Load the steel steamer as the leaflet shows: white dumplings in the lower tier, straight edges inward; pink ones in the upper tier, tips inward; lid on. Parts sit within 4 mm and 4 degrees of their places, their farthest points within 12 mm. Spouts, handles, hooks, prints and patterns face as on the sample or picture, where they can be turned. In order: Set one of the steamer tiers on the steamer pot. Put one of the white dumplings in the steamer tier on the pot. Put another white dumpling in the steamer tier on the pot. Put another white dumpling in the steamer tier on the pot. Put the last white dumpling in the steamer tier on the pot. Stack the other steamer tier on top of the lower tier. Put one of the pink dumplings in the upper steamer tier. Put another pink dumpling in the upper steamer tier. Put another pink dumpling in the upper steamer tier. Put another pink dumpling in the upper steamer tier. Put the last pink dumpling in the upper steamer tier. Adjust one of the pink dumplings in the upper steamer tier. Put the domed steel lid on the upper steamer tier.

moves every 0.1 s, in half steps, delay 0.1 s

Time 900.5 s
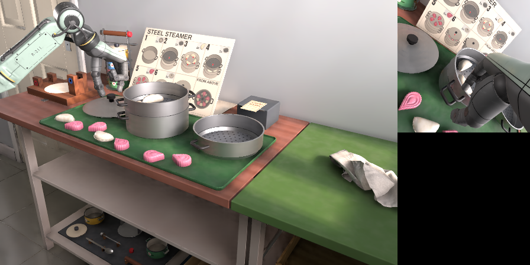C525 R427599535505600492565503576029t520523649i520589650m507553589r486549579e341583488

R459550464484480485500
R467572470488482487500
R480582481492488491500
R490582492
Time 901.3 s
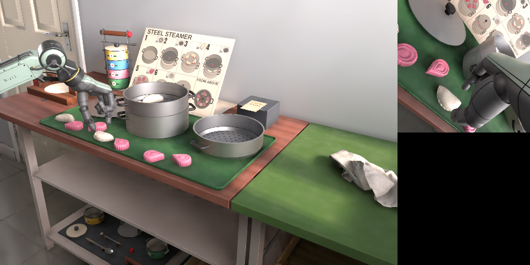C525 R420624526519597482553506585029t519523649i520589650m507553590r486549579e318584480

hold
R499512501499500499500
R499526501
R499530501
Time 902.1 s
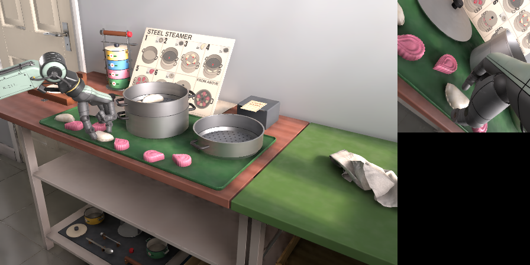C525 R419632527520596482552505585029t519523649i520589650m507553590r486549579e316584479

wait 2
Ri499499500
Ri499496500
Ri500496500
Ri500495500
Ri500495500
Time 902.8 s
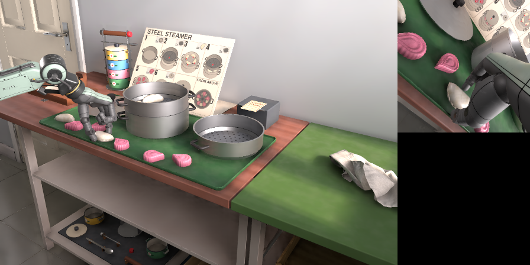C525 R419633527520596482552505585028t519522649i519587650m507552589r486549579e316584479

Ri500495500
Ri500495500
Ri500495500
Ri500495500
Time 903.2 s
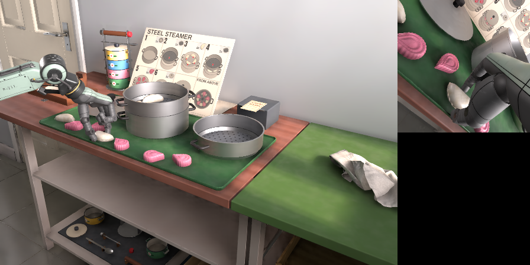C525 R419633527520596482552505585026t519522649i520583650m507552589r486549579e316584479

Ri501495500
Ri501494500
Ri501494500
Ri500495500
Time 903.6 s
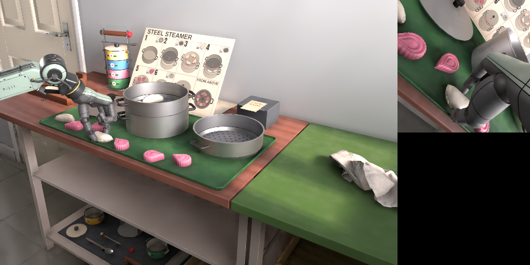C525 R419633527520596482552505585023t519522649i521576650m507552589r486549579e316584479

Rt500504499i500498499
Rt501509499i501496498m501500498r500500499
Rt501512498i501493497m501500496r500500496
R500498500i501494498
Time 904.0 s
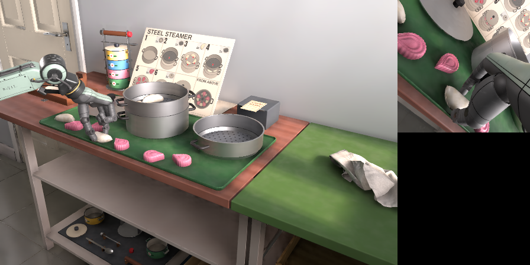C525 R419633527520596482552505585021t519523649i521573650m508553589r486549579e316584479

R501482501m500500496r500500496
R504462502500496500500t501510499m500500496r500500497
R511438503500486500500t501508499i501493498m500500496r500500497
R518420505500476500500m500500496r500501497
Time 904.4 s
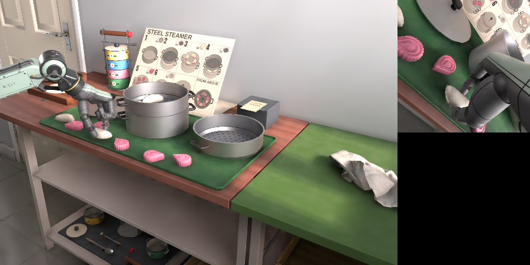C525 R419630527520596482552505585018t519526648i521573650m508553585r486549575e317584479

R522410507499470501500
R525408507499468501500t500506499m500500496r500501497
R532414509501466501500
R539424510501466501500t500507499m500500497r500501497
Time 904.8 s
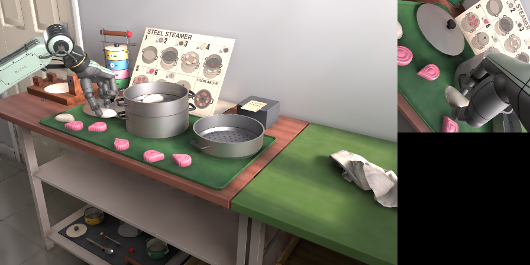C525 R424609528524596487532505595016t520527648i522572649m508553580r486550571e330584483

R549442515499466501500m500501497
R560464518499466501500
R574488522499466501500i501493499r500501499
R582508525500466500500
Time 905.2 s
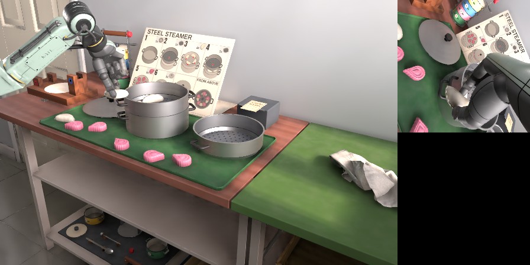C525 R435596532526596493506505600016t519528648i522572649m508554576r486551568e351581488

R581520527501468501500
R577528525500472500500t501508499i501492498
R572532523501474499500
R566534522501474499500
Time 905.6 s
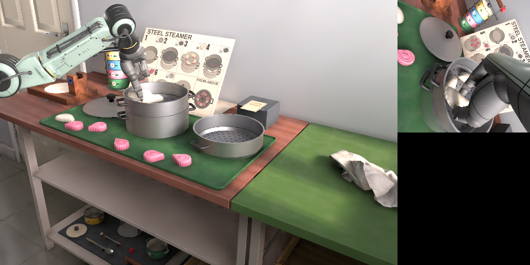C525 R453600537526597499481506598016t519528648i522571650m508554575r486551568e370573492

R553532517501478499500
R539526513501484499500
R522516507500492497500
R507506502
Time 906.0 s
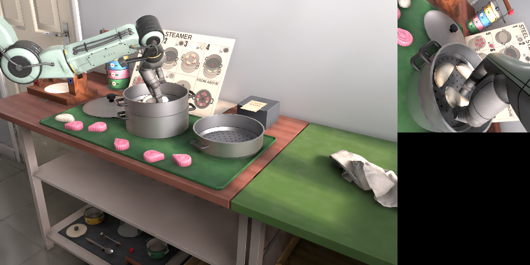C525 R465607542525597505465505593015t519528649i522571650m508554575r486551568e383565494

R499500501
R499500501500500500500
hold
R500500500
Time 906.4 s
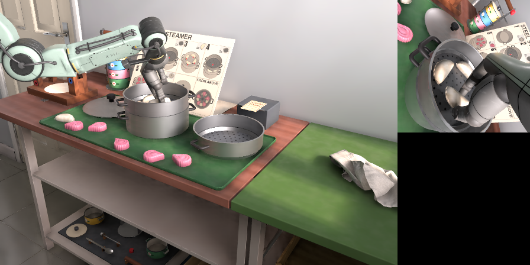C525 R466608542526596505464505593015t519528649i522571650m508554575r486551568e384564495

R498506504
R495522510
R497530511
R498528507
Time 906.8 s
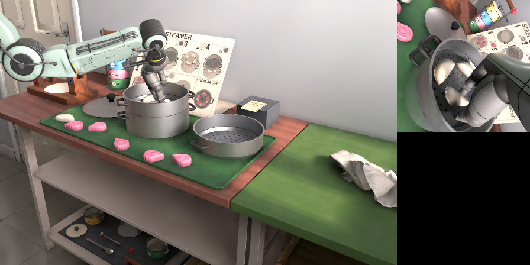C525 R466610543526596505464505593015t519528649i522571650m508554575r486551568e384564495

R500518503
R499508499
hold
hold
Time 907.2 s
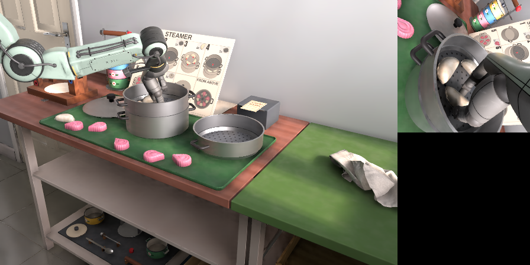C525 R466615544526596505464505593015t519528649i522571650m508554575r486551568e383565495

hold
R501500499t501504499i500496499
R503500497t500499500i500499500
R502498496i500501500
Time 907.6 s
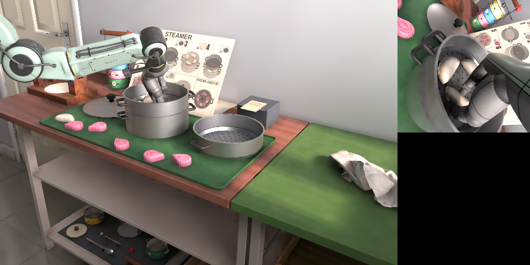C525 R466615544526596505464505593015t519528649i521571650m508554575r486551568e383565495

R502498496496502498500t500499500
R500498497490502495500i500501500
R500496497483500494500t500499500i500501500
R502492496479500492500t500495500i499505500m500500501r500500501
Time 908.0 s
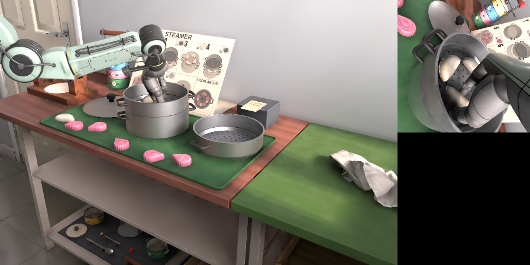C525 R466615543528596501465509593018t519526649i521573650m508554575r486551568e383565496

R502492496476500492500t500493500i498513499m500500502r500498505
R502494493475500490500t500495500m500499509r500499506
R502494493475500490500t500499500i499508500m500499506r500499506
R500494494479500492500t501503500m499500507r500499506
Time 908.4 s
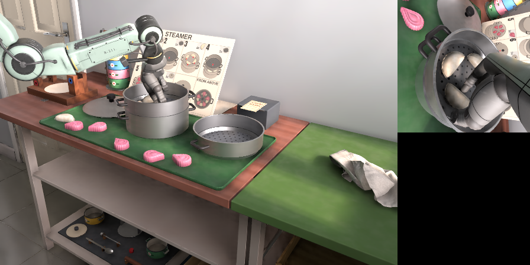C525 R467613541534593485466527590029t519521649i520583650m508553578r486550572e382565499

R502494496485500495500t500504500m499500507r500499505
R501498499492500497500m500500503r500499504
Rt500503500m500500503
R500500500m500500502
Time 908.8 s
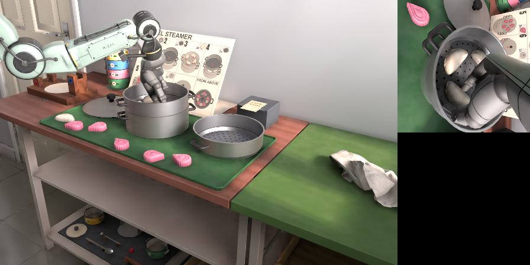C525 R468612539538589474467539586026t519524649i520587650m508553587r486549578e381565502

Rt500502500r500500501
Rm500500502
R499500501
R499498501
R497484503
R491468502503496500500
R474460504504490499500
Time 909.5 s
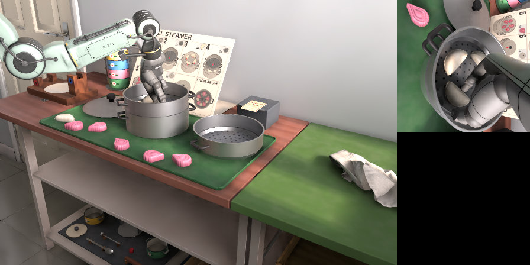C525 R467610540538589474467539586024t519526649i520586650m508552589r486549580e381565502

R460460507506486497500
R461468508507486499500
R473478506506490500500
R489490502
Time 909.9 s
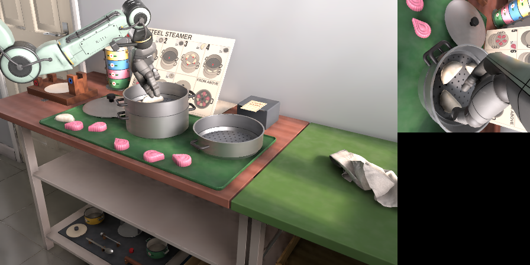C525 R460602541542589482460536584024t519526649i520586650m508552589r486549580e377568501

hold
hold
R481492503503494500500t500497500i500503500
R456482508506486497500t500493500i500506500
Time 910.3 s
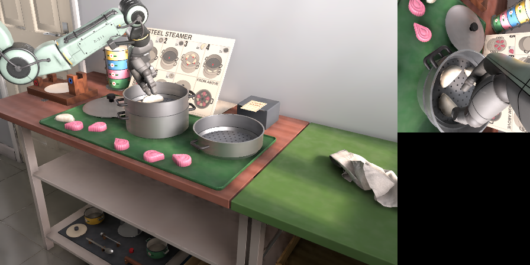C525 R459601542542589484458535584024t519526649i520586650m508552589r486549580e377568501

R431480514509480498500t500490500i500509500
R413482517513474499500t500489500i499511500
R403494518516470499500t500488500i500511500
R399508519517470501500t500488500i500511500
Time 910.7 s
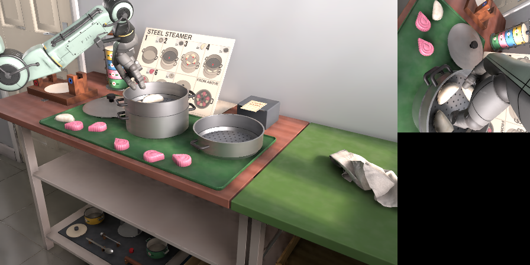C525 R445597545545589497447530579038t519517649i520595650m508552590r486549580e368573498

R400522521517470501500t500491500i500508500
R403534521515470502500
R404540519517470504500
R407544520517470504500
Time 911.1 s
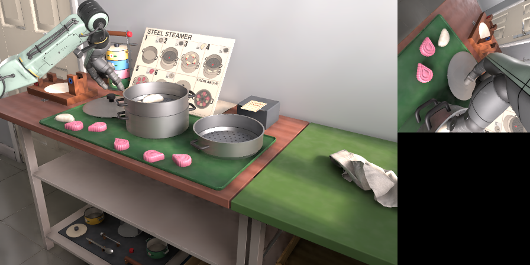C525 R423601550544588518430521568055t519505649i519607650m508552590r486549580e352580493

R407548520515472505500
R410548520515472505500
R411550518517472506500
R411550518515472508500
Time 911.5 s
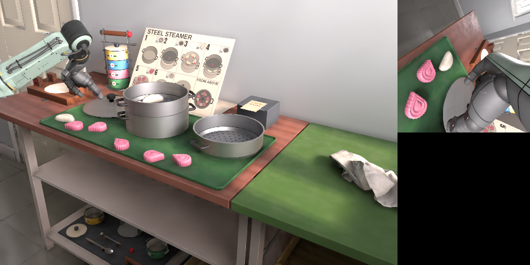C525 R402611555535586537416512553056t519505649i519607650m508553590r486549580e336584488

R416548517514474506500
R424544518514476506500
R443534511511482506500
R463522507507488505500
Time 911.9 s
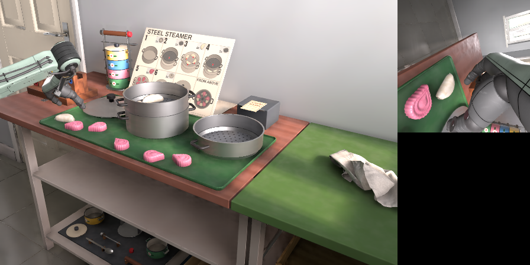C525 R385620560524583551407504538056t519505649i519607650m508553590r486549580e326585483

R483510505
R496504501
hold
hold
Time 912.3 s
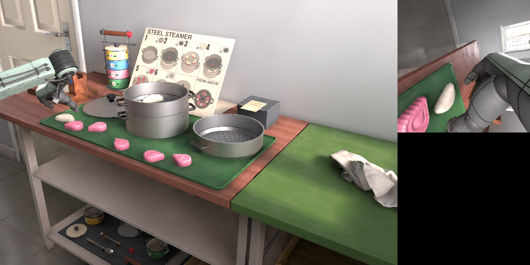C525 R377624561518581556405500531056t519505649i519607650m508553590r486549580e324585482

R500512500
R500524500
R500528500
R500528500
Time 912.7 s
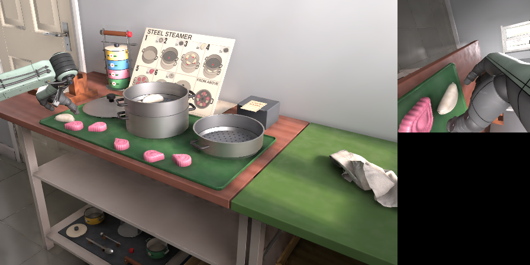C525 R377626561518581556405500531056t519505649i519607650m508553590r486549580e324585481

R500526500
R500522500
hold
R500502500
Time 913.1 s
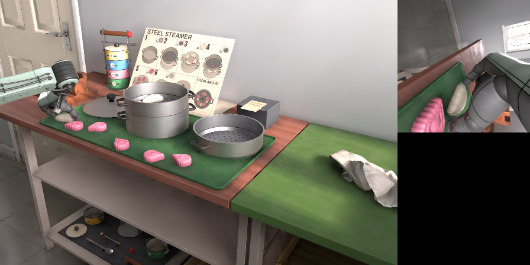C525 R377632561518581556405500531056t519505649i519607650m508553590r486549580e323585481

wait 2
Rt500504500i500499500
Rt500505500i500497500
Rt500505500
Rt500505500i500497500
Rt500504500i500497500
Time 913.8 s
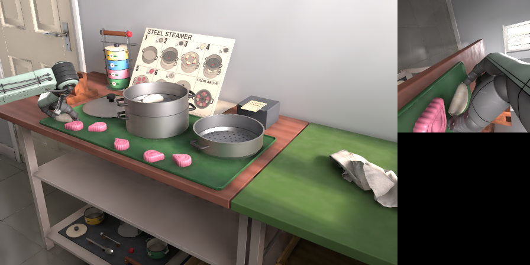C525 R377633561518581556405500531051t519509649i519605650m508553590r486549580e323585481

Rt500504500
Rt500504500i500497500
Rt500504500i500497500
Rt500504500i500497500
Rt500499500i500501500
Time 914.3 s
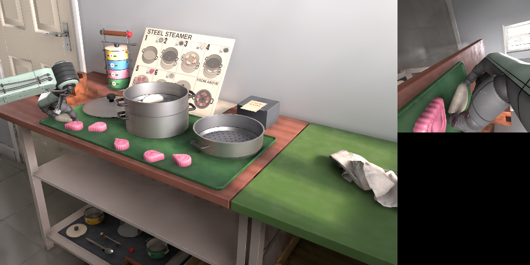C525 R377633561518581556405500531042t519515649i519601650m508553590r486549580e323585481

Rt500503500i500497500m500500499r500500499
Rt501507500i501493500m500499496r500500496
R503490500
R506472500500502500500t501508499i501493499m500500496r500500496
R524458500500510500500i500493499m500500496r500500497
R554450497500520500500t500508499i500492499m500500496r500500497
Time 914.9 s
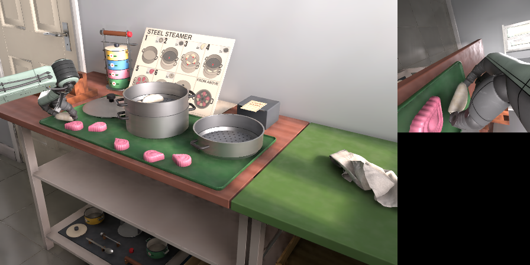C525 R378630561518581556405500531040t520517649i520599650m508552586r486549576e324585481

R574446498500528500500m500500496r500500497
R584444500500532500500i501492500m500500496r500501497
R585444498500532500500
R584442500500532500500t500508499i501492500m500500496r500501497
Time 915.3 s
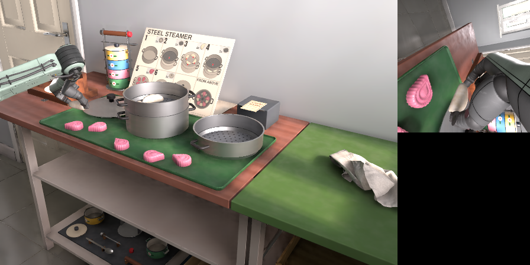C525 R391620561527581552411500546038t519518648i519598650m508552581r487549572e329584484

R584442500501532499500
R582442498500532497500t500509500m500501498r500501497
R587446497499532499500
R589452500500532500500m500502499r500502498
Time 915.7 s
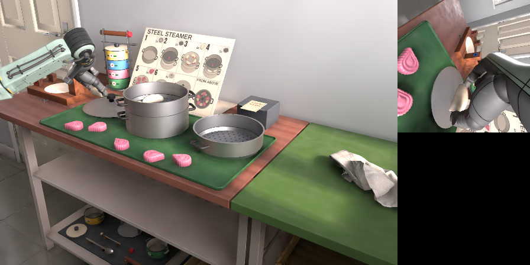C525 R413605560540581542428500569036t519519648i520597650m508552577r486550569e339583488

R594464499501530499500
R599480499501526499500
R601498498499522499500
R601514498499518499500t501508499i500491500
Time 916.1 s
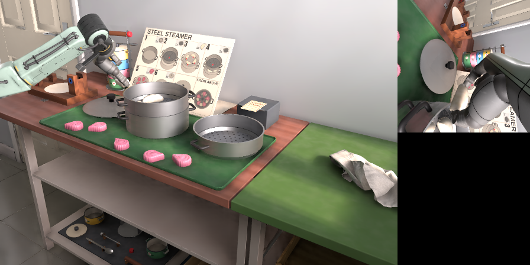C525 R434598560548581533445499583036t519520649i520596650m508554576r486552567e352580491

R598526498500516497500
R596532496500514497500
R594534496499512499500
R589532497500512500500
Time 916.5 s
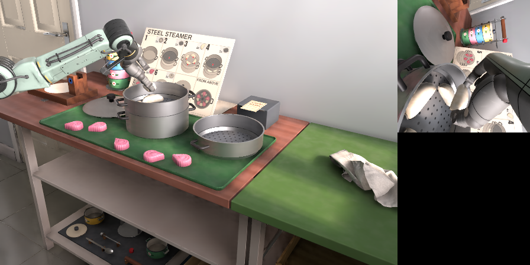C525 R454601559552581527455500589035t519521649i519595650m508554576r486552567e365575494

R574526498501510499500
R550518498500508497500
R527512500
hold
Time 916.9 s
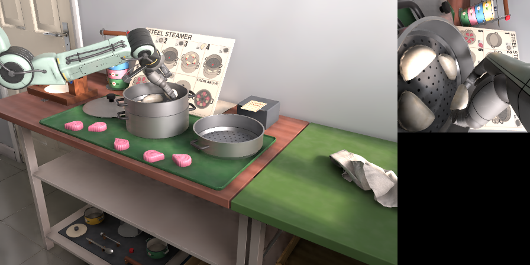C525 R474608558554581522463499593034t520521649i519595650m508554576r486552567e376570496

hold
hold
hold
R501516499
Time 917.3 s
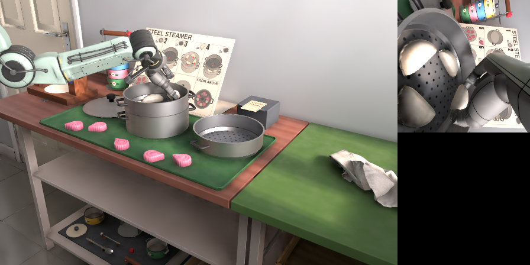C525 R475608558554581522463500593033t520522649i519594650m508554576r486552567e376569496

R500532497t500509499i501491499
R500532497
R499526499500502500500
R500514500
